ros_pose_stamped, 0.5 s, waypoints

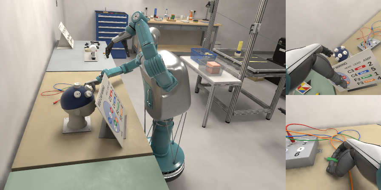R 583 -218 -2, 32 61 -72, 89 -46 0, 3, tips 18 29 106, 19 52 108, 6 43 73. L 428 194 435, 0 0 -100, -100 0 0, 96, tips 15 12 123, 21 -106 124, 4 -106 125. Base. Camera 661 1368 793, -29 -85 -45, -96 28 8
right_pose: {position: {x: 0.5830, y: -0.2179, z: -0.0017}, orientation: {x: -0.793, y: -0.481, z: -0.321, w: 0.192}}
right_gripper: {position: 0.0030}
right_thumb: {thumb_x: 0.0176, thumb_y: 0.0294, thumb_z: 0.1064}
right_index: {index_x: 0.0190, index_y: 0.0516, index_z: 0.1082}
right_middle: {middle_x: 0.0063, middle_y: 0.0434, middle_z: 0.0735}
left_pose: {position: {x: 0.4280, y: 0.1941, z: 0.4353}, orientation: {x: 0.707, y: -0.707, z: 0.000, w: 0.001}}
left_gripper: {position: 0.0960}
left_thumb: {thumb_x: 0.0152, thumb_y: 0.0120, thumb_z: 0.1231}
left_index: {index_x: 0.0212, index_y: -0.1057, index_z: 0.1242}
left_middle: {middle_x: 0.0041, middle_y: -0.1062, middle_z: 0.1253}
base: {forward: 0.0000, left: 0.0000, turn_left: 0.000}

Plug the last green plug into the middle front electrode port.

right_pose: {position: {x: 0.5828, y: -0.2180, z: 0.0013}, orientation: {x: -0.794, y: -0.480, z: -0.320, w: 0.195}}
right_gripper: {position: 0.0000}
right_thumb: {thumb_x: 0.0182, thumb_y: 0.0400, thumb_z: 0.1022}
right_index: {index_x: 0.0213, index_y: 0.0406, index_z: 0.1013}
right_middle: {middle_x: 0.0063, middle_y: 0.0437, middle_z: 0.0680}
left_pose: {position: {x: 0.4283, y: 0.1938, z: 0.4353}, orientation: {x: 0.707, y: -0.707, z: 0.000, w: 0.001}}
base: {forward: 0.0000, left: -0.0001, turn_left: 0.000}
